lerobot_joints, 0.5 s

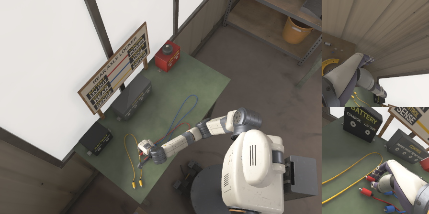R joints 23 10 -40 98 -15 -97 80, 549 -115 765, 9 5 -99, 73 -68 3, 7, tips 15 36 125, 24 59 126, 6 57 125, -10 40 61, -21 40 55. L joints 114 67 -55 124 76 -100 152, 471 279 1370, 79 -54 -29, -42 -82 39, 96, tips 15 12 123, 21 -106 124, 4 -106 125, -13 -107 122, -28 -104 102. Torso joints 678. Base. Camera 338 229 2265, 10 -39 -92, -99 -16 -4
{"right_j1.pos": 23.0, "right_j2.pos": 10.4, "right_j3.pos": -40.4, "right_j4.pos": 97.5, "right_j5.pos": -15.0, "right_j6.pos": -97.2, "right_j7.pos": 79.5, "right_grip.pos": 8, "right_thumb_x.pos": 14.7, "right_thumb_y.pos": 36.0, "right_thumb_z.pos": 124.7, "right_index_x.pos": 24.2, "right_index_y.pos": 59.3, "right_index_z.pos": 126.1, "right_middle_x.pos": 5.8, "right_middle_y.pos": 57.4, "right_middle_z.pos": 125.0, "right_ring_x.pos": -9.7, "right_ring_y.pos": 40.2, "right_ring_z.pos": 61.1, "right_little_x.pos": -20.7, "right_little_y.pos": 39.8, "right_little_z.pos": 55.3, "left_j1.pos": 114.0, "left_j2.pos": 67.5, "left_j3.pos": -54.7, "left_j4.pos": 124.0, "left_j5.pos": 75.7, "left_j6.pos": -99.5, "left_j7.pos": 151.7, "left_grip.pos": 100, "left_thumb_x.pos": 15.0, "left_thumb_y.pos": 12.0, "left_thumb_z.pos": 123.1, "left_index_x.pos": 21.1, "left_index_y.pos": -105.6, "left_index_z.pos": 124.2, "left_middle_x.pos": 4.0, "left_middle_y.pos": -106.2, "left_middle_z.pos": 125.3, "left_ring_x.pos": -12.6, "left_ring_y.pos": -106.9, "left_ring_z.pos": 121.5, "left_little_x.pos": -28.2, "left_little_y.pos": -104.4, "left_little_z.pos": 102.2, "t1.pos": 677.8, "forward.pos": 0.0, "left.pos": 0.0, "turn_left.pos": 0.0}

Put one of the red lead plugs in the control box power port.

{"right_j1.pos": 22.2, "right_j2.pos": 11.2, "right_j3.pos": -38.2, "right_j4.pos": 106.1, "right_j5.pos": -18.8, "right_j6.pos": -100.6, "right_j7.pos": 82.2, "right_grip.pos": 0, "right_thumb_x.pos": 16.8, "right_thumb_y.pos": 55.8, "right_thumb_z.pos": 117.6, "right_index_x.pos": 21.6, "right_index_y.pos": 47.8, "right_index_z.pos": 122.4, "right_middle_x.pos": 5.2, "right_middle_y.pos": 49.5, "right_middle_z.pos": 121.1, "right_ring_x.pos": -9.7, "right_ring_y.pos": 40.2, "right_ring_z.pos": 58.1, "right_little_x.pos": -21.1, "right_little_y.pos": 40.6, "right_little_z.pos": 52.1, "left_j1.pos": 114.0, "left_j2.pos": 67.4, "left_j3.pos": -54.7, "left_j4.pos": 123.9, "left_j5.pos": 75.7, "left_j6.pos": -99.5, "left_j7.pos": 151.7, "left_grip.pos": 100, "left_thumb_x.pos": 15.0, "left_thumb_y.pos": 12.0, "left_thumb_z.pos": 123.1, "left_index_x.pos": 21.1, "left_index_y.pos": -105.6, "left_index_z.pos": 124.2, "left_middle_x.pos": 4.0, "left_middle_y.pos": -106.2, "left_middle_z.pos": 125.3, "left_ring_x.pos": -12.6, "left_ring_y.pos": -106.9, "left_ring_z.pos": 121.5, "left_little_x.pos": -28.2, "left_little_y.pos": -104.3, "left_little_z.pos": 102.2, "t1.pos": 677.7, "forward.pos": -0.2, "left.pos": 0.1, "turn_left.pos": 0.0}
